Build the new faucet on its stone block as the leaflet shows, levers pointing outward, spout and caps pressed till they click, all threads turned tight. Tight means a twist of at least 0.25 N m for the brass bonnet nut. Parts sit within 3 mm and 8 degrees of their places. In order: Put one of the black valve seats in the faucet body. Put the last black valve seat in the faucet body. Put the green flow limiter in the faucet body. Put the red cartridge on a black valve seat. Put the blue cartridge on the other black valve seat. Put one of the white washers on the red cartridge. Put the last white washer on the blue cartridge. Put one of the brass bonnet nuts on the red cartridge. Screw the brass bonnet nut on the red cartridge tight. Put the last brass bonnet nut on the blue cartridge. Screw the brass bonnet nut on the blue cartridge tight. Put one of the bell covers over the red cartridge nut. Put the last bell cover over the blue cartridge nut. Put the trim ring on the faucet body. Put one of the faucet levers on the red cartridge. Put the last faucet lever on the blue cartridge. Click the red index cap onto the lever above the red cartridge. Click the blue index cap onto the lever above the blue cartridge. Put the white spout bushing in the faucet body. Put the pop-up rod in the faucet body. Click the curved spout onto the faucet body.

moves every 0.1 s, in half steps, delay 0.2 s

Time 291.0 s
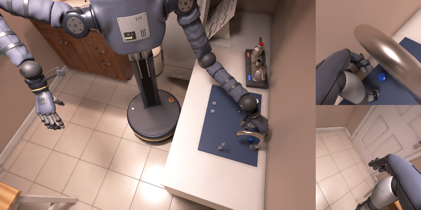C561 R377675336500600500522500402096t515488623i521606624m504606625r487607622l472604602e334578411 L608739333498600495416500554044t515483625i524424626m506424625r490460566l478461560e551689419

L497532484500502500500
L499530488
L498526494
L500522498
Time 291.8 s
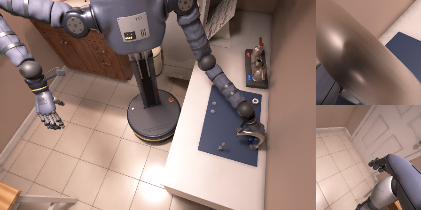C561 R377675336500600500522500402096t515488623i521606624m504606625r487607622l472604602e334578411 L608749329497600496416500555044t515483625i524424626m506424625r490460566l478461560e550688414

Lt500495500i500505500m500504501
Lt500494500i500506500
Li500506500m500505500
Lt500495500i500506500m500506500
Lt500495500i500506500m500506500
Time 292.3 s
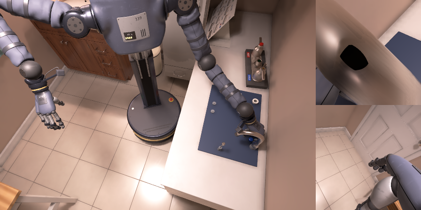C561 R377675336500600500522500402096t515488623i521606624m504606625r487607622l472604602e334578411 L608749329498600495416501555038t515480625i524428626m506425626r490460566l478461560e550688414

Lt500495500i500507500m500506500
Lt500495499i500507499m500507499
Lt500495499i500507499m500507499
Lt500495500i500506500m500506500
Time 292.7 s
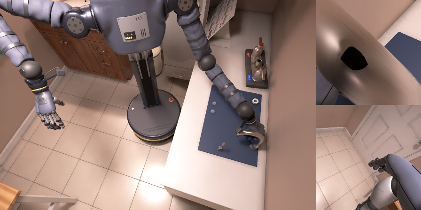C561 R377675336500600500522500402096t515488623i521606624m504606625r487607622l472604602e334578411 L608749329498600495416501555027t515474625i524435626m506430626r490460566l478461560e550688414

Lt500501500i500501500m500505500
Li500499500m500506500
Lm500506499
Lm500506499
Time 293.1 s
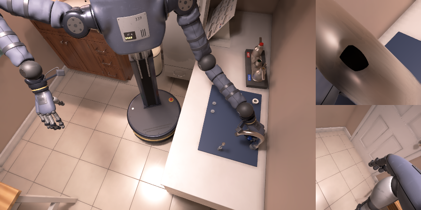C561 R377675336500600500522500402096t515488623i521606624m504606625r487607622l472604602e334578411 L608749329498600495416501555018t515471625i524440626m506436626r490460566l478461560e550688414

Lt500497500i500502500m500502499
Lt500491498i499505498m500503498r500500499l500499499
Lt501485497i499507498m500505498r500500497l501500497
Lt501485496i499506498m500507497l501499497
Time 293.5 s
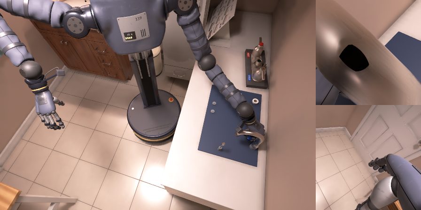C561 R377675336500600500522500402096t515488623i521606624m504606625r487607622l472604602e334578411 L608750329498600495416501555019t515473624i524440626m506439626r490460566l478461560e550688414

Li499506498r500500497
Lm499508497r500500497l501500497
Ll500500498
Lr500500497l500500498
